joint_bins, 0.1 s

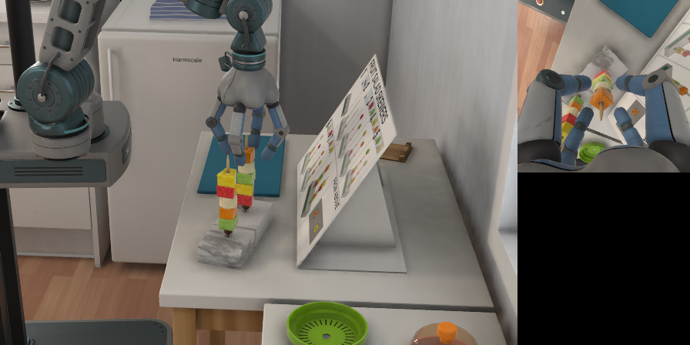R joints 88 -72 11 101 0 68 6, 417 -264 165, 0 0 -100, 93 -36 0, 55, tips 0 -37 157, 37 0 158, 0 37 158, -37 0 158. Torso joints 541. Base. Camera 337 -1705 810, 6 90 -43, 100 -6 2

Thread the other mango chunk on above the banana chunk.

128 128 128 128 128 129 128 89 128 128 128 128 128 128 128 128 128 129 128 128 128 128 128 128
